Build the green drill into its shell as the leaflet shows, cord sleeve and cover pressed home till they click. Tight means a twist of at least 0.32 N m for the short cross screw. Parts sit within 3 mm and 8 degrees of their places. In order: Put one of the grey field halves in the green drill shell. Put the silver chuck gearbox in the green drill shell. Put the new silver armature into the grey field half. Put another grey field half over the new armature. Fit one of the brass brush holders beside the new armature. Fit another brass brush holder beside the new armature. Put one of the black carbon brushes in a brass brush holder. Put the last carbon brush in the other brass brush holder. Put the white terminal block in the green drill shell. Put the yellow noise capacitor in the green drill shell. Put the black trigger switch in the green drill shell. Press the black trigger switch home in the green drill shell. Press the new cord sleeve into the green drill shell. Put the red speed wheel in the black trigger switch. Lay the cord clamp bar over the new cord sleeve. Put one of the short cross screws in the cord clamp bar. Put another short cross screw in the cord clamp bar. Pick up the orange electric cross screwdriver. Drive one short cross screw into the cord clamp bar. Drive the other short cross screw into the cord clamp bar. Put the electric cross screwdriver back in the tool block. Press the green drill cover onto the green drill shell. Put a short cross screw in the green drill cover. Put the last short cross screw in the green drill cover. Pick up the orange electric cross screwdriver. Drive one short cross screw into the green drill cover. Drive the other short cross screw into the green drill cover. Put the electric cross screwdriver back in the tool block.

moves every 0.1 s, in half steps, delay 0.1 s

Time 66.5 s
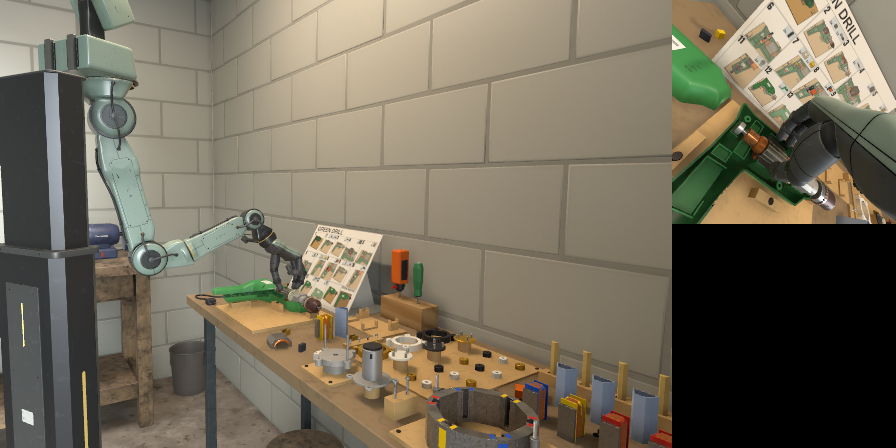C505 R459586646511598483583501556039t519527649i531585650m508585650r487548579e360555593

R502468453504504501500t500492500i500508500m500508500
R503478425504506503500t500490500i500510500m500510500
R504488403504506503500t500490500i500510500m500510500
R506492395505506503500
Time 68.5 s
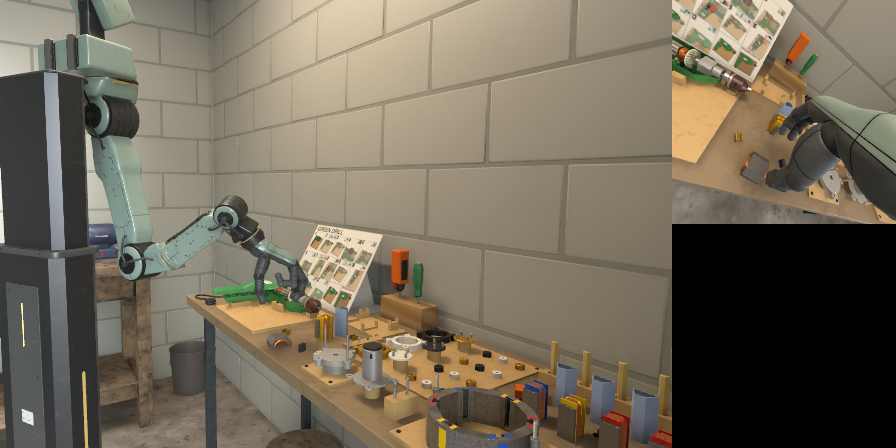C505 R462574555502600501593498537067t519513649i531599650m508600650r487548579e364554571

hold
hold
hold
hold
R500512502
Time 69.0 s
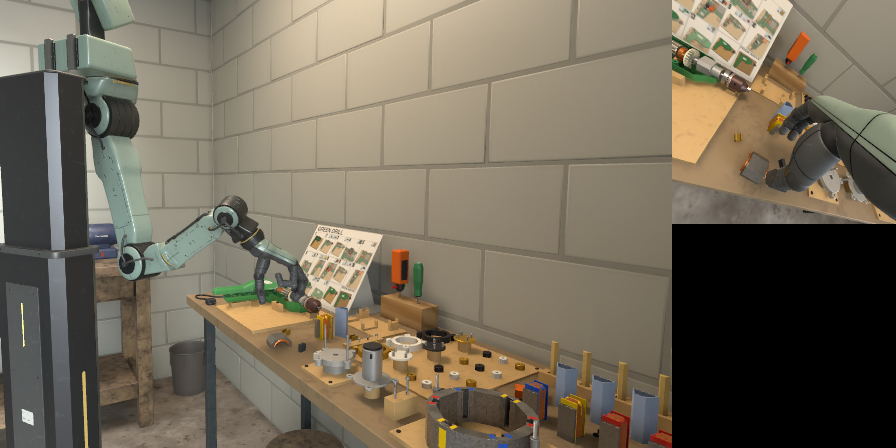C505 R462574555502600501593498537067t519513649i531599650m508600650r487548579e364554571

R500530500
R500552500
R502568500
R502578500
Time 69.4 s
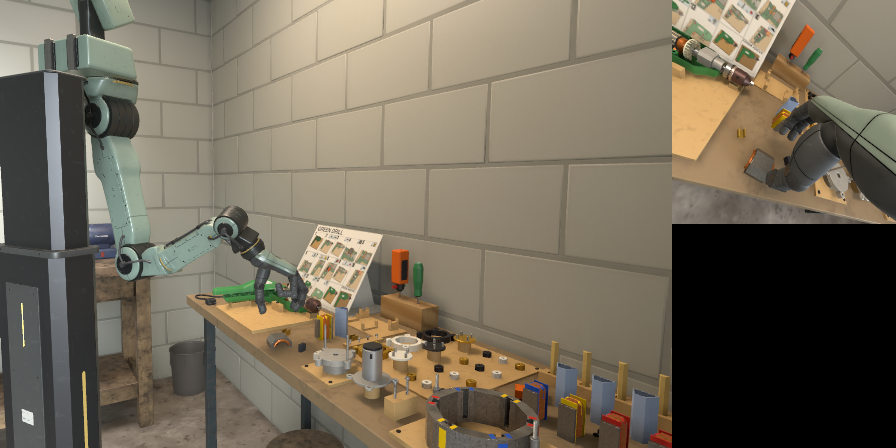C505 R462583555502600501593498537067t519513649i531599650m508600650r487548579e362555572

R500576500498498500500
R500564500
R500552500
R500538500
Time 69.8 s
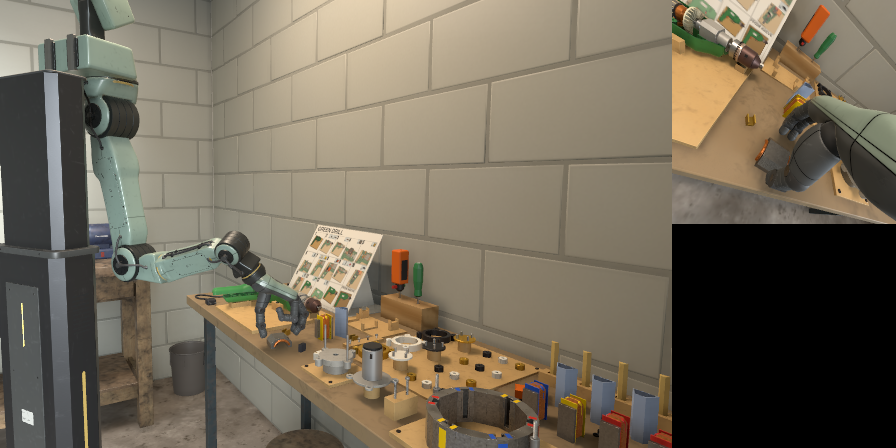C505 R463598555501600501592499538067t519513649i531599650m508600650r487548579e359556573

R500524500
R500510500
hold
hold
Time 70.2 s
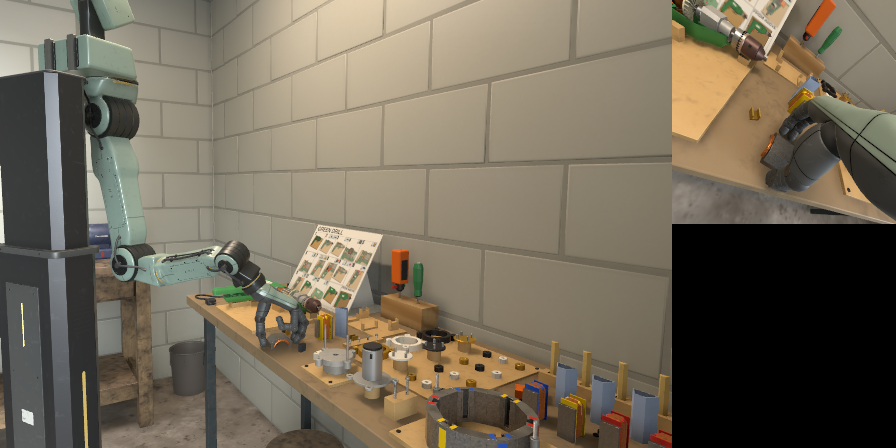C505 R463603555502600500592498538067t519513649i531599650m508600650r487548579e358556574

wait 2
Rt500506500i500497500m500497500
Rt500507500i500496500m500495500
Ri500495500m500495500
Rt500499500i500495500m500495500
Ri500495500m500495500
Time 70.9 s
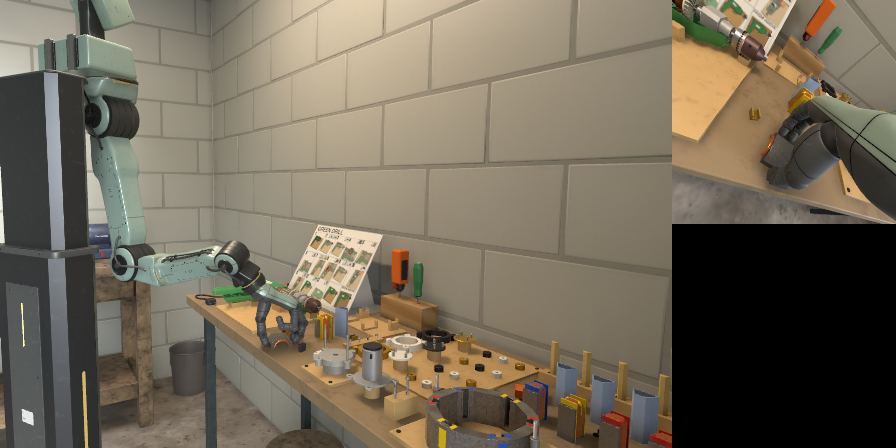C505 R463603555502600500593498538058t519518649i531596650m508595650r487548579e358556574

Ri500494500m500495500
Ri500494500m500501500
Rt500505499i500498499m500499499
Rt501516498i500495498m500494498r500500497
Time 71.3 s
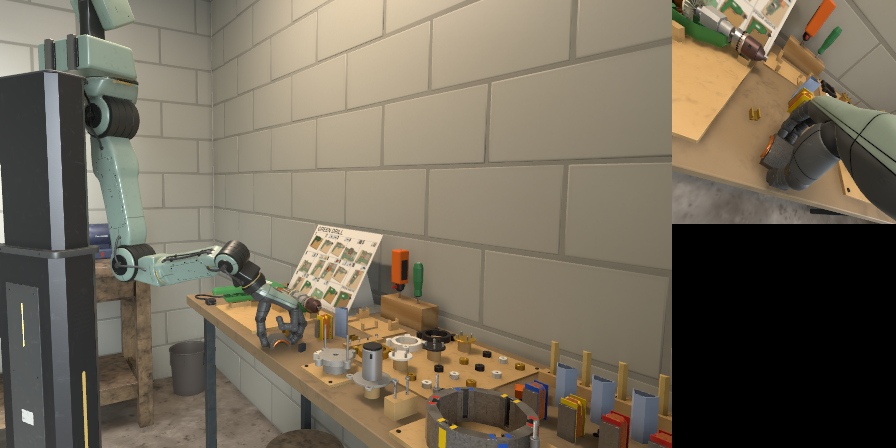C505 R463603555502600500593498538056t519516649i531590650m508591650r487548579e358556574

Rt502525496i499490498m499489497r500500496
Rt502526496i499487498m499488498
Rt502526495i499486498m499487497r500500497
Rr500500497
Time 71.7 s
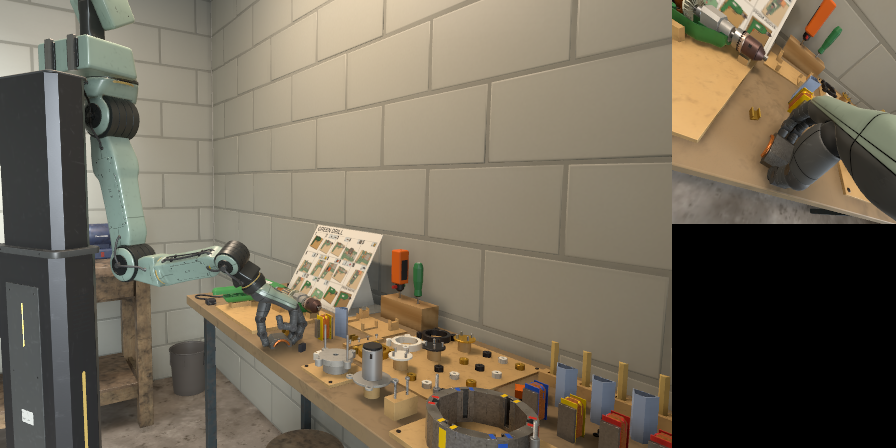C505 R463603555502600500593498538052t519519648i531590650m508590649r487548576e358556574

Rr500500497
Rr500501497
R500492502r500501497
R499478506
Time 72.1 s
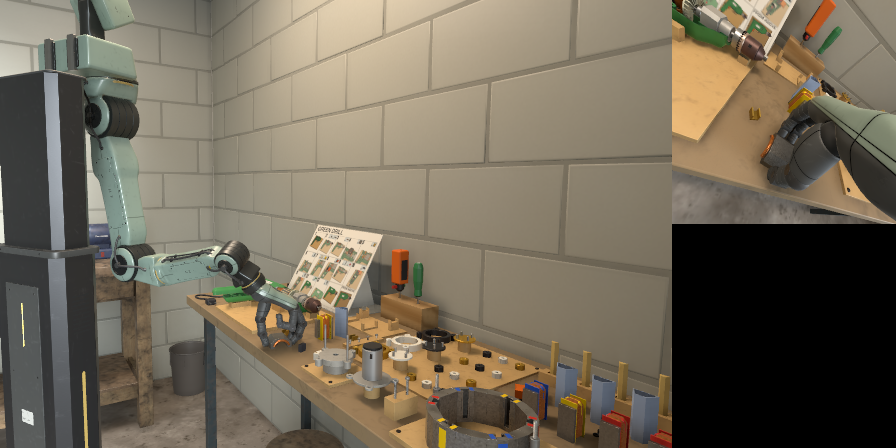C505 R463603555502600500592498538052t519519648i531590650m508590649r487549572e358556574

R499468526r500501497
R498464557500496500500
R497466581500494502500
R496466595500494502500r500502499
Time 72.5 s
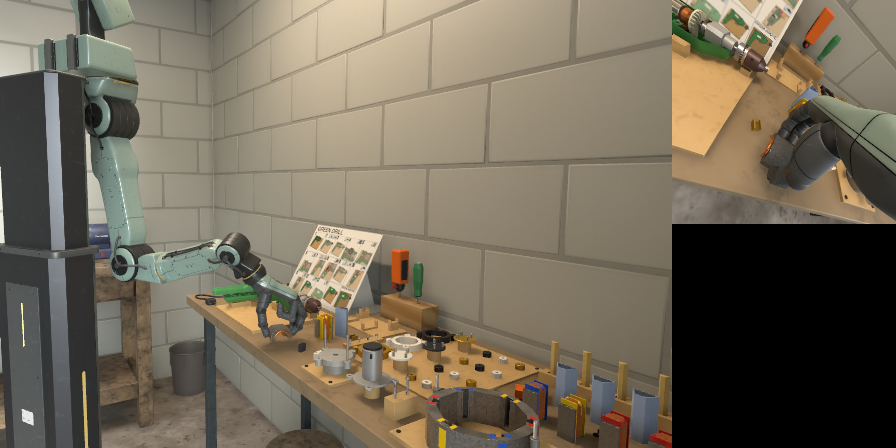C505 R463597561502600500592498539052t519519648i531590650m508590649r487550569e357556575

R495464601500494500500
R495462601502494498500
R495462601502492500500
R495462601502492500500
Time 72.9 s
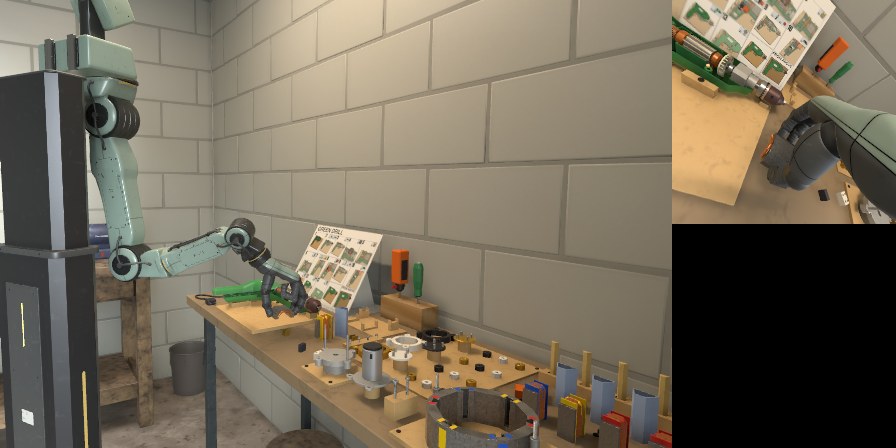C505 R462590583501600500590499543052t519519648i531590650m508590649r487552568e354557579

R497462602502494500500
R497464602502494500500
R497466604502492500500
R497470604502492500500
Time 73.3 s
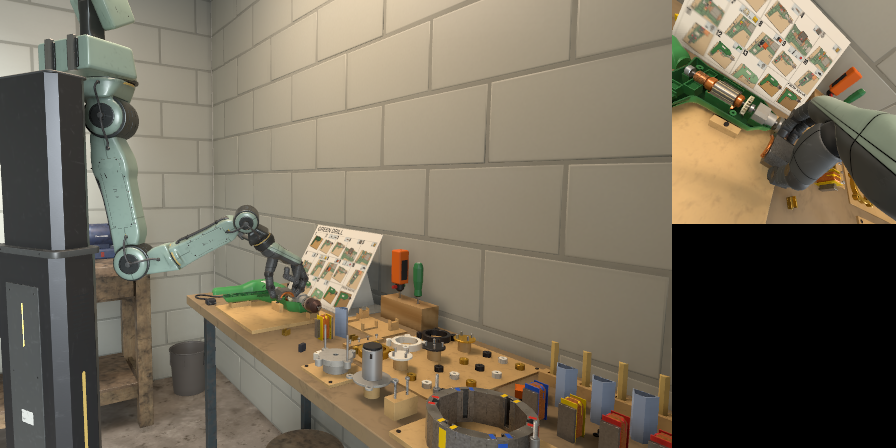C505 R461582606501600500588499548052t519519648i531590650m508590649r487552568e356556582

R497482604502494500500
R496498605500494498500
R495512603500492498500
R495522595502494500500
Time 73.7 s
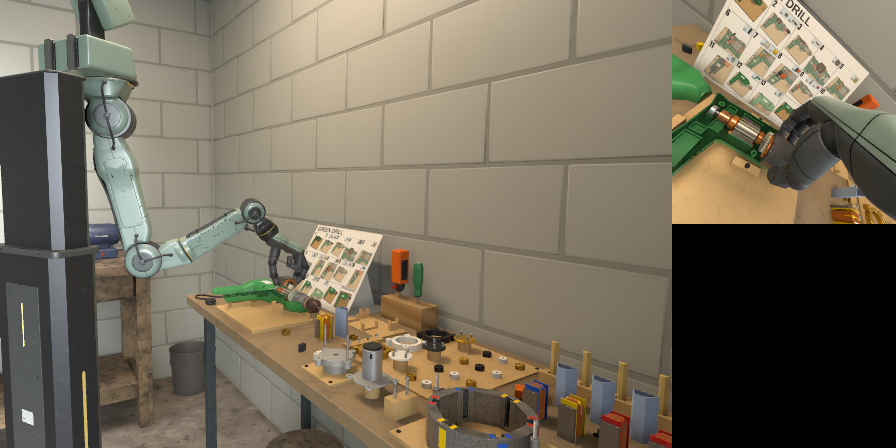C505 R460578629501600500585499552052t519519648i531590650m508590649r487552568e361555587

R497526573502496500500
R500528541
R499520516502498498500
R500508502
